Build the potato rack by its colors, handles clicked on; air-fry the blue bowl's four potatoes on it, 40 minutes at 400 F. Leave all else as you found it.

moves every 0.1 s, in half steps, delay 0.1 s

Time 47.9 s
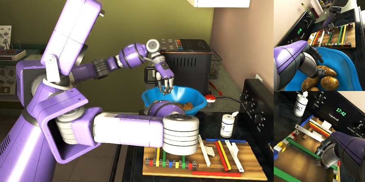C525 R549665463506600504599495490011t515534624i524560626m506559625r490543556e531596392 L534631538500600500442500582017t515469625i524437626m506437626r490460566e455609555

Rt500498500i500503500m500503500r500499502
Rr500499505
Rr500499505
Rr500499506
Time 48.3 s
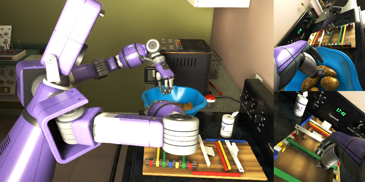C525 R549665463506600504599495490015t515532624i524562626m506562625r490541560e531596392 L534631538500600500442500582017t515469625i524437626m506437626r490460566e455609555

Rt500499500r500499505
R500498500r500499504
R500496500
R500494500r500500501
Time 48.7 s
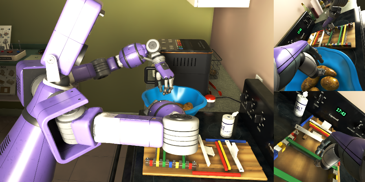C525 R549664463506600504599495490016t514531624i524562626m506562625r490540565e531596392 L534631538500600500442500582017t515469625i524437626m506437626r490460566e455609555

hold
hold
hold
R502484498
R505468494500498500500
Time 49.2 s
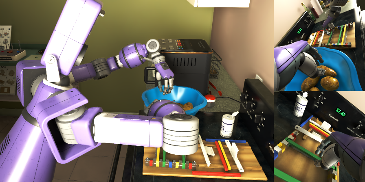C525 R549664463506600504599495490016t514531624i524562626m506562625r490540566e531595391 L534631538500600500442500582017t515469625i524437626m506437626r490460566e455609555

R513470487500482500500e485484465
R522482478498464500500
R531492467498450498500
R538496461498444498500
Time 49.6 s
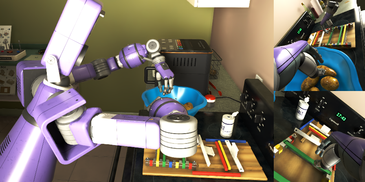C525 R552659460505600504600495506016t514531624i524563626m506562625r490540566e526594380 L534631538500600499442500582017t515469625i524437626m506437626r490460566e455609555

R540500459498440498500
R540500459498440498500e449516423
R538500459498440500500e455512440
R540502457498438500500e464510455
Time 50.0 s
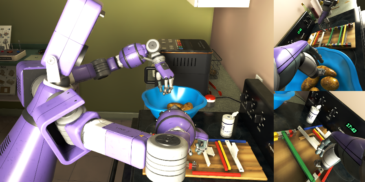C525 R560658452504600505589494546016t514531624i524563626m506562625r490540566e517598365 L534631538500600500442500582017t515469625i524437626m506437626r490460566e455608555

R540504457498438500500
R542498459500440498500
R542498461498440498500
R540500461498440498500
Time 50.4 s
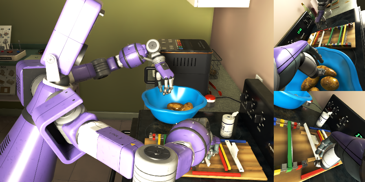C525 R568659443502600506562494578016t514531624i524563626m506562625r490540566e513600360 L534631538500600500442500582017t515469625i524437626m506437626r490460566e455609555

R540500461498438498500
R535502463498440498500
R533506473498444498500
R525512484500454498500
